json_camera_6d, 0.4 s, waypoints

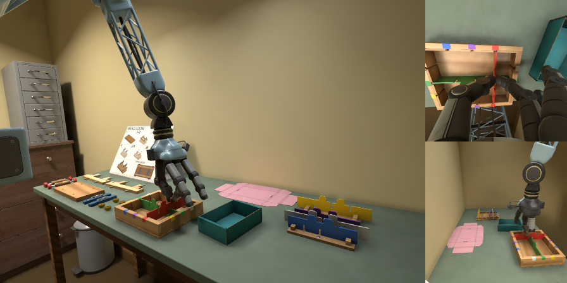R -123 165 701, 14 99 4, 77 -8 -63, 0, tips 0 -12 175, 30 100 174, 0 8 177, -30 100 174. Base. Camera 1122, -5 -99 -13
{"arm": {"position": [-0.123, 0.165, 0.701], "rotation": [0.621, -0.122, 0.774, 0.771, -0.083, -0.631], "gripper": 0.000, "thumb": [0.000, -0.012, 0.175], "index": [0.030, 0.100, 0.174], "middle": [0.000, 0.008, 0.177], "ring": [-0.030, 0.100, 0.174]}, "base": [0.000, 0.000, 0.000]}

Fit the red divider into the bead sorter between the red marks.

{"arm": {"position": [-0.123, 0.175, 0.703], "rotation": [0.620, -0.126, 0.774, 0.771, -0.082, -0.631], "gripper": 0.000, "thumb": [0.000, 0.000, 0.169], "index": [0.030, 0.100, 0.175], "middle": [0.000, -0.012, 0.167], "ring": [-0.030, 0.100, 0.175]}, "base": [0.001, 0.000, 0.000]}
